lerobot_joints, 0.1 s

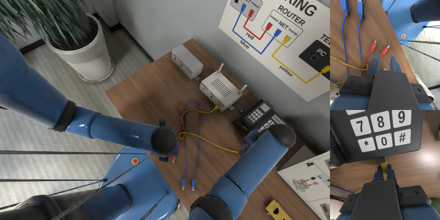R joints -4 18 70 0 -87 3, 547 -184 41, 1 0 -100, 2 -100 1, 14. L joints -51 -13 112 0 -98 -80, 253 5 68, 0 0 -100, -76 65 -1, 33. Torso joints 761. Base. Camera 199 -70 754, 22 30 -93, 81 -59 0
{"right_j1.pos": -4.0, "right_j2.pos": 18.2, "right_j3.pos": 70.0, "right_j4.pos": -0.3, "right_j5.pos": -87.4, "right_j6.pos": 3.1, "right_grip.pos": 15, "left_j1.pos": -50.6, "left_j2.pos": -13.5, "left_j3.pos": 111.6, "left_j4.pos": 0.0, "left_j5.pos": -97.8, "left_j6.pos": -79.8, "left_grip.pos": 35, "t1.pos": 760.5, "forward.pos": 0.0, "left.pos": 0.0, "turn_left.pos": 0.0}

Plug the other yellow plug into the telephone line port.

{"right_j1.pos": -3.8, "right_j2.pos": 18.1, "right_j3.pos": 70.2, "right_j4.pos": -0.3, "right_j5.pos": -87.5, "right_j6.pos": 2.9, "right_grip.pos": 0, "left_j1.pos": -50.6, "left_j2.pos": -13.5, "left_j3.pos": 111.6, "left_j4.pos": 0.0, "left_j5.pos": -97.8, "left_j6.pos": -79.6, "left_grip.pos": 35, "t1.pos": 760.5, "forward.pos": 0.0, "left.pos": 0.0, "turn_left.pos": 0.0}
